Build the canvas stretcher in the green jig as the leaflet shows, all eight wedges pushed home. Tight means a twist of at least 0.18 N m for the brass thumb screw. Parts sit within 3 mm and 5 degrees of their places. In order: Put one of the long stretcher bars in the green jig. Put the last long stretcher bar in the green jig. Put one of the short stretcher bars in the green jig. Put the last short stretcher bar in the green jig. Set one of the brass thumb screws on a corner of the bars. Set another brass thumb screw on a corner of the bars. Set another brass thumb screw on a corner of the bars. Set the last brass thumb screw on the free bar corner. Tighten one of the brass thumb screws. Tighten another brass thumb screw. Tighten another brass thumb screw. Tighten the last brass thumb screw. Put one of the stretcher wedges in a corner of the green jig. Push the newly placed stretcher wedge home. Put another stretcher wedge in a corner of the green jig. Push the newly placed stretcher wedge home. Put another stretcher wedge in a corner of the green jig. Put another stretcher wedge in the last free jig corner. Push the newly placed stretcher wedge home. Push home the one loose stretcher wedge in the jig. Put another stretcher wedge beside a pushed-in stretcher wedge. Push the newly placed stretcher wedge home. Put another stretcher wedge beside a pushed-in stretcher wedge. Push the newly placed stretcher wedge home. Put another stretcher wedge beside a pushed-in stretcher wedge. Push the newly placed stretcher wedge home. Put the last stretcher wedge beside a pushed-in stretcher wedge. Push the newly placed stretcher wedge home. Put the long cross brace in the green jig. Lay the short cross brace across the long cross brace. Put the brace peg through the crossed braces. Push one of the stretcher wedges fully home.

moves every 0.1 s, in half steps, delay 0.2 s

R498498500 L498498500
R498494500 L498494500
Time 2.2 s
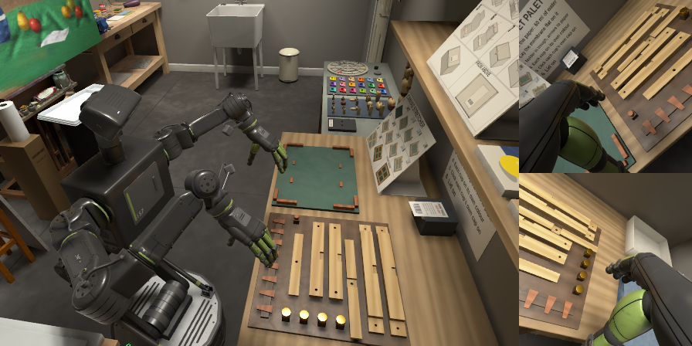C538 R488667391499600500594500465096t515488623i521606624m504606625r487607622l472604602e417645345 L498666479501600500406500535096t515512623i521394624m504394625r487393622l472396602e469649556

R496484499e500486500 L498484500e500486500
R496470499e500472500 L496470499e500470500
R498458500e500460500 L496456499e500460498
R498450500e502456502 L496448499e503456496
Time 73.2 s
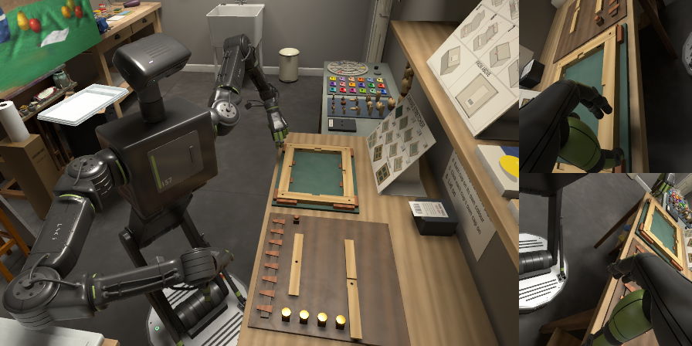C538 R461691386500600500510500600096t515488623i521606624m504606625r487607622l472604602e392638338 L511705576512599503471500596049t515485625i523422626m506421626r490460566l479461560e474597566

hold
hold
L507498483t500495500i500505500m500505500
L517498463500498500500
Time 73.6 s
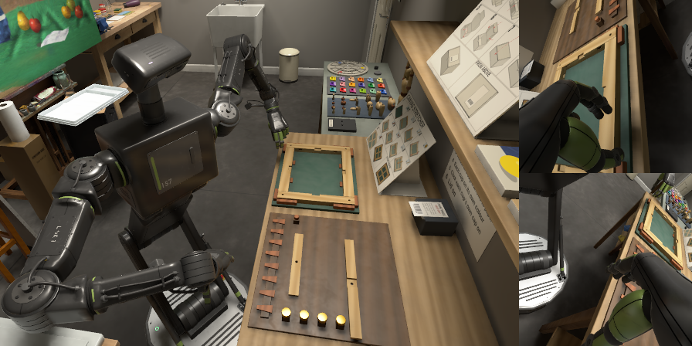C538 R461691385500600500510500599096t515488623i521606624m504606625r487607622l472604602e392638337 L511704576512599504471500596049t515485625i523422626m506421626r490460566l479461560e474597566

L525498444500496500500t500495500i500505500m500505500
R499500496 L534498429500494500500t500495499m500503499
L543498415500494500500t501486497i500507498m500507498r500499498l500500498
L547498403498492502500t500497499i500502499m500502499r499500500l501500500
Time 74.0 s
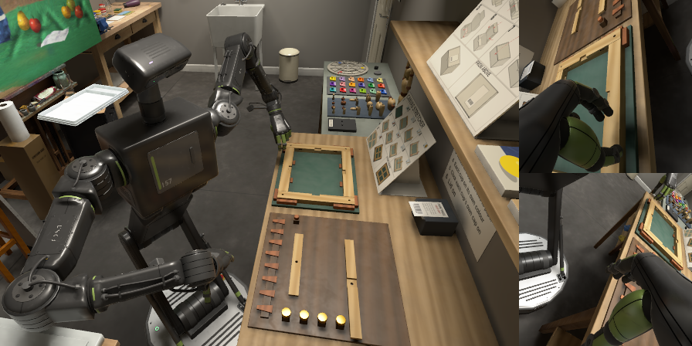C538 R461691385500600500510500599096t515488623i521606624m504606625r487607622l472604602e392638337 L516704567512599504469500595038t515480625i523427626m506426625r490460566l479461560e476594564

L551500394498492502500t500503501i500498500m500499501r500500501
L552500388500492500500l500500501
L551498384500490500500i500498501
L549498383498488500500
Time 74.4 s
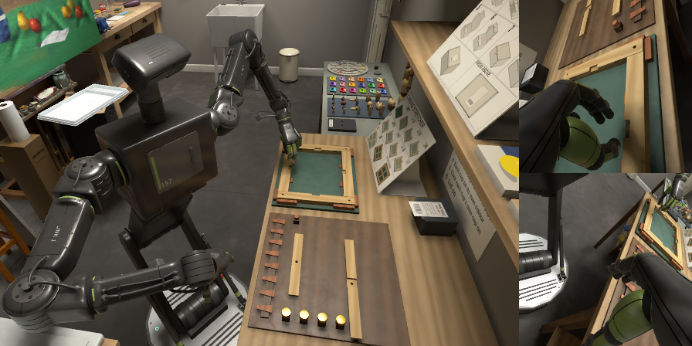C538 R461691385500600500510500599096t515488623i521606624m504606625r487607622l472604602e392638337 L527705546511599504464500593033t515477624i523429625m506429625r490460566l479461560e482592561

L547498385498490500500
L545498384498490500500
L543498382498488500500
L541498382498488500500
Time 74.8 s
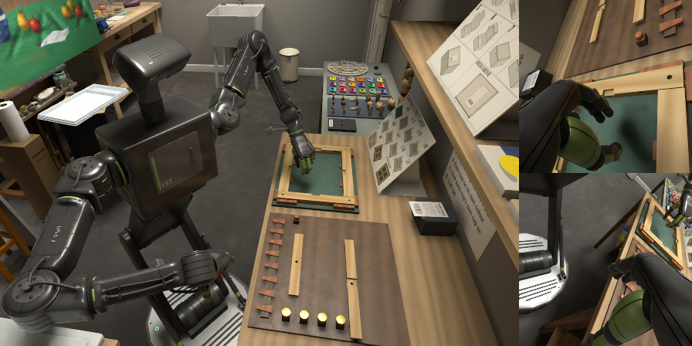C538 R461691385500600500510500599096t515488623i521606624m504606625r487607622l472604602e392638337 L538705520510599504457501590036t515479625i523428626m506428625r490460566l478461560e492594560

L539498381498490502500
L535498381498490502500
L532498378498488500500
L530496377498488500500
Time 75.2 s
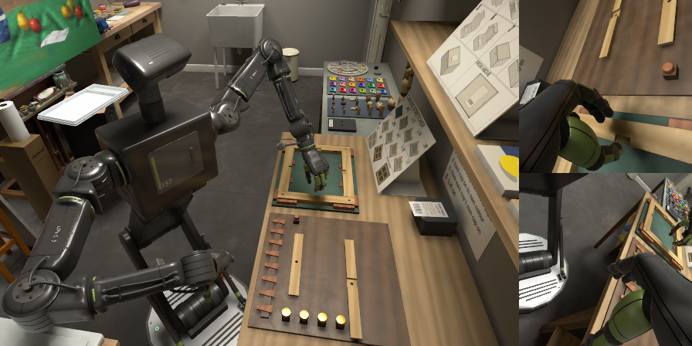C538 R461691385500600500510500599096t515488623i521606624m504606625r487607622l472604602e392638337 L547705494508600503449501586036t515479625i523428626m506428625r490460566l478461560e507603555

L528496377498488500500
L524496378498488500500
L518496377498488500500
L514496376500488500500
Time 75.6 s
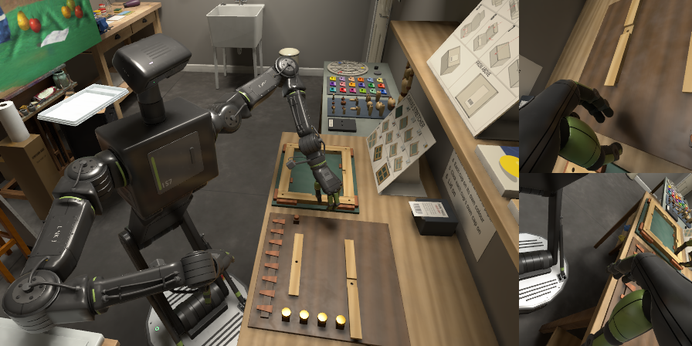C538 R462691384500600500510500600096t515488623i521606624m504606625r487607622l472604602e392638337 L553705468506600503441501581036t515479625i523428626m506428625r490460566l478461560e520625550

L508498375500488500500
L500498376500490500500
L491498376498490500500
L487498375498490500500
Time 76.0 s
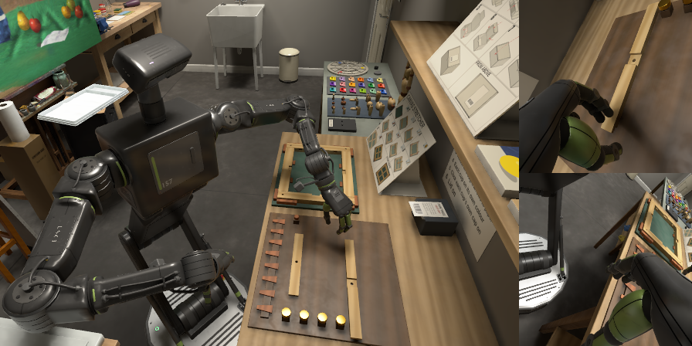C538 R462691384500600500510500600096t515488623i521606624m504606625r487607622l472604602e392638337 L556705441504600502434501575036t515479625i523428626m506428625r490460566l478461560e529656531

L484498375500490500500
L482498374500490500500
L479498376498490502500e497526367
L481498378498490502500e492512372
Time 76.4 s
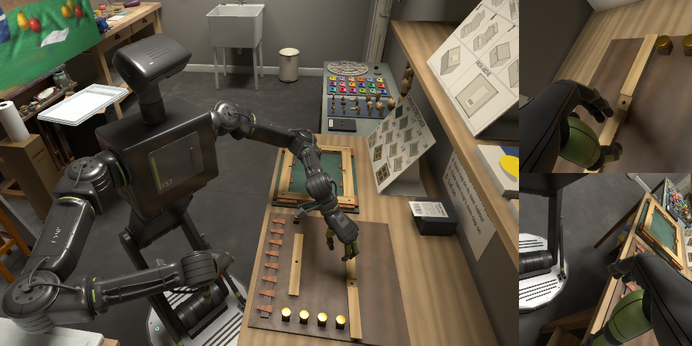C538 R461691384500600500510500599096t515488623i521606624m504606625r487607622l472604602e392637337 L554706414503600502428500570036t515479625i523428626m506428625r490460566l478461560e531670502

L484496385498492500500
L484498393498494500500
L485504409498494500500
L488512426498494500500
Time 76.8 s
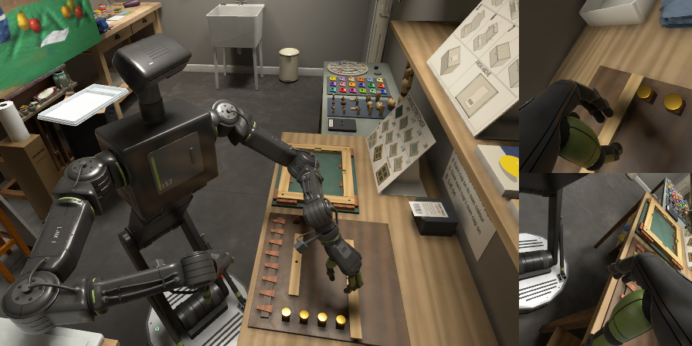C538 R461692384500600500510500599096t515488623i521606624m504606625r487607622l472604602e392637337 L550706388501600502424500565036t515479625i523428626m506428625r490460566l478461560e528671476

L493524454
L496528479
L499520496
hold
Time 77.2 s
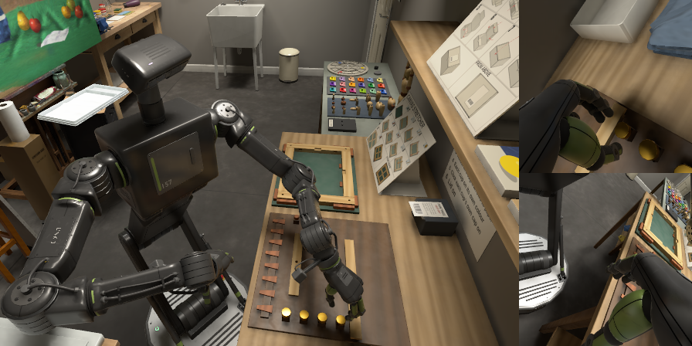C538 R461691384500600500510500599096t515488623i521606624m504606625r487607622l472604602e392637337 L548710374501600502422500562036t515479625i523428626m506428626r490460566l478461560e523672464

hold
hold
hold
hold
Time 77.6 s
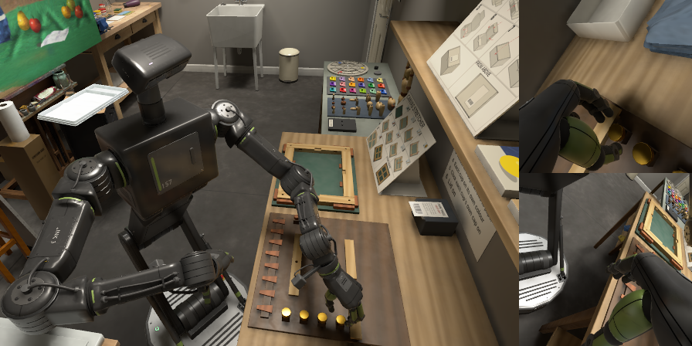C538 R461691384500600500510500599096t515488623i521606624m504606625r487607622l472604602e392637337 L548712373501600501422500562036t515479625i523428626m506428625r490460566l478461560e523672464

L499498504
L501498506
hold
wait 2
L500510500t500499500i500501500m500501500
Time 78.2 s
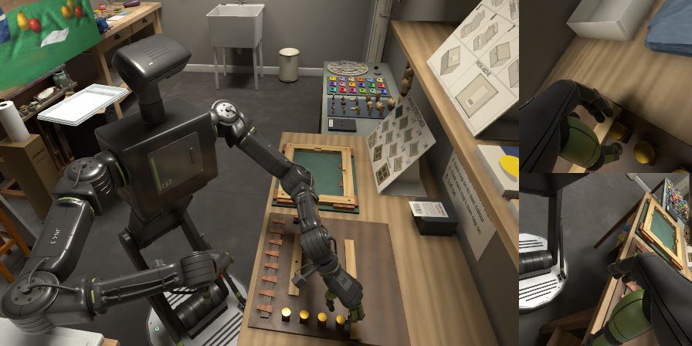C538 R461691384500600500510500599096t515488623i521606624m504606625r487607622l472604602e392637337 L549712374501600501422500562036t515479625i523428626m506428625r490460566l478461560e523672465

L502524500
L500528500
L500522502
L500512502
